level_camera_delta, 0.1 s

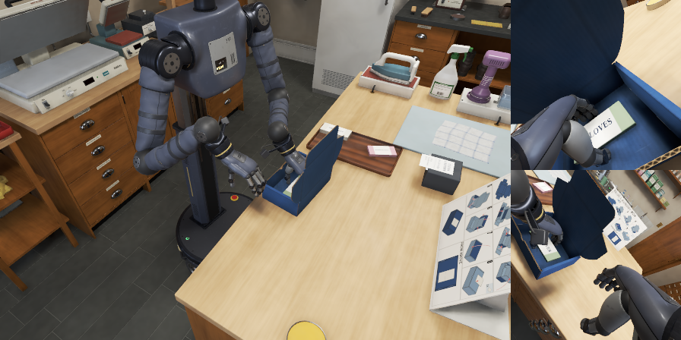R -40 746 739, -2 100 -8, 97 0 -24, 67, tips 15 6 125, 21 88 125, 4 89 125, -12 89 122, -28 91 109. L 145 901 890, 2 100 -3, -78 3 62, 66, tips 14 -6 124, 21 -87 126, 4 -87 125, -13 -87 121, -28 -89 109. Base. Camera 1799, -1 68 74, 100 1 0

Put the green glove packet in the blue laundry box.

R500500500t500500500i500500500m500499500r500500500l500499501 L500482500500500500499t500499501i500500500m500500500r500500500l500500500
